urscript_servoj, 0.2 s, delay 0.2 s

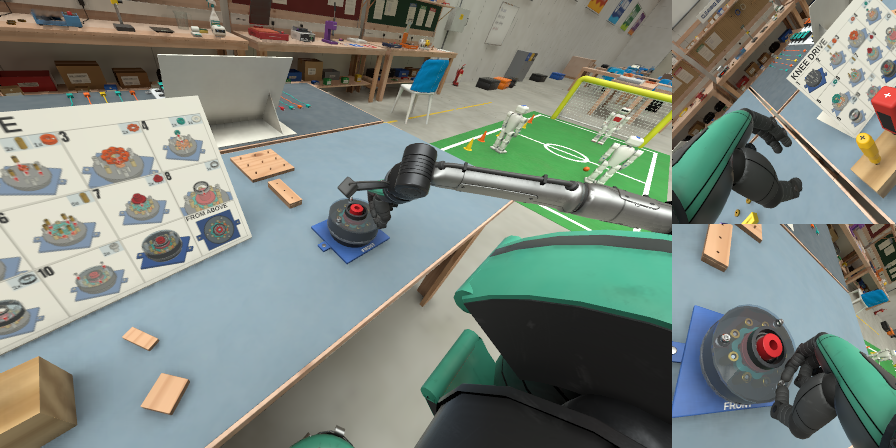R joints 89 109 -85 136 49 -73 64, 385 -453 867, -9 -16 -98, 86 -51 0, 0, tips 18 35 107, 19 56 108, 7 43 74, -10 40 66, -22 39 60. L joints 105 103 -53 124 108 -75 7, 403 348 1120, 17 -6 -98, -92 34 -18, 40, tips 15 -19 125, 23 -75 126, 6 -74 125, -10 -41 66, -21 -39 60. Torso joints 180. Base. Head -42 33. Camera 156 -59 1230, 50 -56 -66, -65 -75 14
servoj([1.5526, 1.8977, -1.4839, 2.3778, 0.8619, -1.2724, 1.1153]) # right
rq_move(255) # right
set_thumb([0.018, 0.035, 0.107]) # right
set_index([0.019, 0.056, 0.108]) # right
set_middle([0.007, 0.043, 0.074]) # right
set_ring([-0.010, 0.040, 0.066]) # right
set_little([-0.022, 0.039, 0.060]) # right
servoj([1.8319, 1.7941, -0.9315, 2.1585, 1.8875, -1.3168, 0.1183]) # left
rq_move(148) # left
set_thumb([0.015, -0.019, 0.125]) # left
set_index([0.023, -0.075, 0.126]) # left
set_middle([0.006, -0.074, 0.125]) # left
set_ring([-0.010, -0.041, 0.066]) # left
set_little([-0.021, -0.039, 0.060]) # left
set_torso([0.180])
set_base([0.000, 0.000, 0.0000])
set_head([-0.7276, 0.5794])

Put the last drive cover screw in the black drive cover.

rq_move(254) # right
set_thumb([0.018, 0.037, 0.105]) # right
set_index([0.019, 0.052, 0.106]) # right
set_middle([0.007, 0.043, 0.071]) # right
set_ring([-0.010, 0.040, 0.063]) # right
set_little([-0.021, 0.039, 0.056]) # right
set_middle([0.005, -0.074, 0.125]) # left
set_base([0.000, 0.000, 0.0004])
